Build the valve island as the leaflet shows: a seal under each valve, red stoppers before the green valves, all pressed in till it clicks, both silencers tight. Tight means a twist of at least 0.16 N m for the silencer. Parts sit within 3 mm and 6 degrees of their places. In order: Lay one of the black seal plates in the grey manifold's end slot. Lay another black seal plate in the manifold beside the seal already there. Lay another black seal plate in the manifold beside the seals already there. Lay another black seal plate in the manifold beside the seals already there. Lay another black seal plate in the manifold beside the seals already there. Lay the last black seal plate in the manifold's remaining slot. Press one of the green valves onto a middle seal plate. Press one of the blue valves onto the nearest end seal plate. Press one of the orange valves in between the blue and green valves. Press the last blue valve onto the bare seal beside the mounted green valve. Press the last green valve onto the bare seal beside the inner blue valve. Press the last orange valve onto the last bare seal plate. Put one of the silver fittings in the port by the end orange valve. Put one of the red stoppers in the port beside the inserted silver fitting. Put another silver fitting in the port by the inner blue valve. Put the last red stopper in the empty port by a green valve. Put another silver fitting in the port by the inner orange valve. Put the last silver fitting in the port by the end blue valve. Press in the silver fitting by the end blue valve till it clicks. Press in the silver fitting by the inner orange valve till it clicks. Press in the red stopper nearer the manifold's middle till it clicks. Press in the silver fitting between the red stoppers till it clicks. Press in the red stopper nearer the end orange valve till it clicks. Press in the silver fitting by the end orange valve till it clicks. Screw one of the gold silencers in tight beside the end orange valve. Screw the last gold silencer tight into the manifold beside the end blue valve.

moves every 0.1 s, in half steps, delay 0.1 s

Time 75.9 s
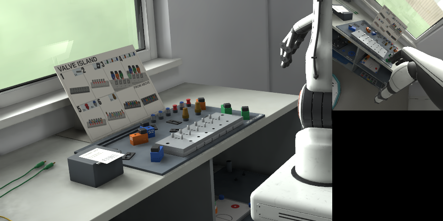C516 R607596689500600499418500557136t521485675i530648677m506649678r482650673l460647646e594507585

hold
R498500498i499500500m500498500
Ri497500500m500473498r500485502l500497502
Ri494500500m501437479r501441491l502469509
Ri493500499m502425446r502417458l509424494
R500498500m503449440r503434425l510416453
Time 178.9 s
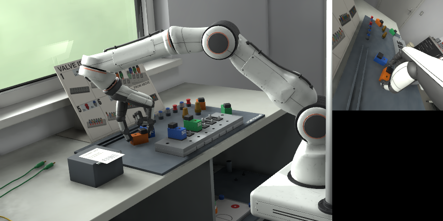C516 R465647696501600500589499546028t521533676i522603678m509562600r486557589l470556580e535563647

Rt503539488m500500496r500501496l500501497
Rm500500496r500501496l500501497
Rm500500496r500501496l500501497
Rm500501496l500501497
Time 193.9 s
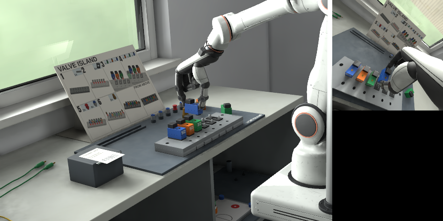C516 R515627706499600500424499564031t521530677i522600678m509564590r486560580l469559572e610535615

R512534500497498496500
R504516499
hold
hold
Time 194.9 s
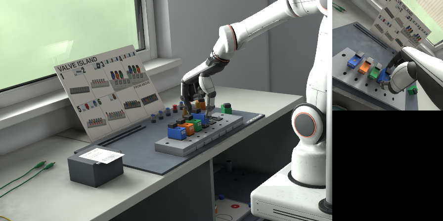C516 R518635706501600499422501562031t521530677i522600678m509564590r486560580l469559572e609535615

hold
R498498500508500499500
R498494498513502496500
R498494498
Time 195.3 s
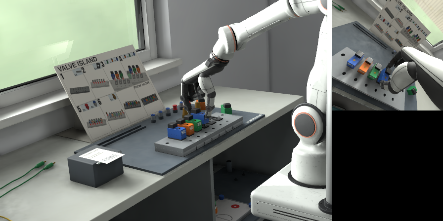C516 R518635706502600503422499562031t522530676i522600678m509564589r486561579l469559572e610535615

R500496500504500499500
hold
hold
R502498498500498498500
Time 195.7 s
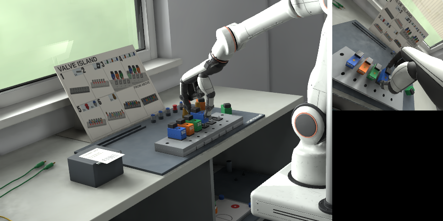C516 R518634706503600506422498563031t522530676i522600678m509564589r486561579l469559572e611535614

R502496498502498498500
R500496500502498498500
R500498500
R502504500
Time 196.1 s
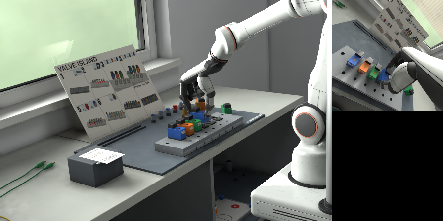C516 R518634706504600507421499562031t522530676i522600678m509564589r486561579l469559572e611535614

R502510500
R500512500
R500510500
hold
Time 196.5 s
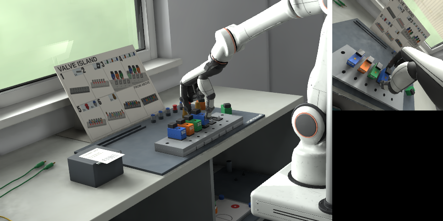C516 R518636706504600507421499562031t522530676i522600678m509564589r486561579l469559572e611535615

hold
R500510500
R502516500500500502500
R502520500
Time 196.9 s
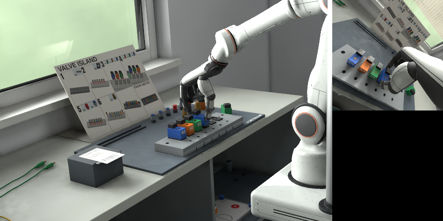C516 R518637706504600507421499562031t522530676i522600678m509564589r486561579l469559572e611535615

R502522500
R504528499
R504532497
hold
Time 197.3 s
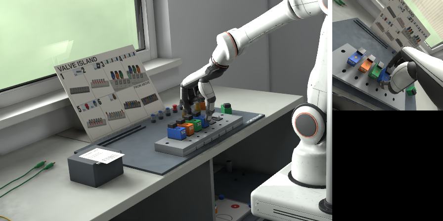C516 R518638706503600507421498562030t522530676i522600678m509564589r486561579l469559572e610535615

hold
R502514500
R502504500
R500498500
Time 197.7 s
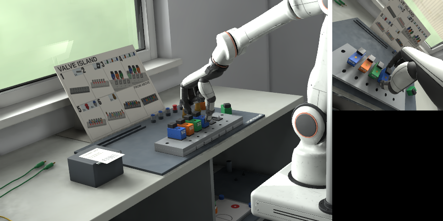C516 R518638706503600507421498562030t522531676i522601678m509564589r486561579l469559572e610535615

R500494500
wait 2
R500496500
R500500500t502530493i503471492
Rt501510498i501490498
Rt500499500i500501500
hold
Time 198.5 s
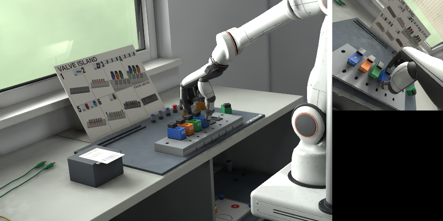C516 R518638706503600507421498562031t522530676i522601678m509564589r486561579l469559572e610535615

Rt500499500i500502500
Rt500499500i500502500
Rt500495500i500505500m500499503r500499502l500499502
Rt500492500i500508500m500499508r500496504l501496504
Rt500495500i500506500m500497510r500498508l501498507
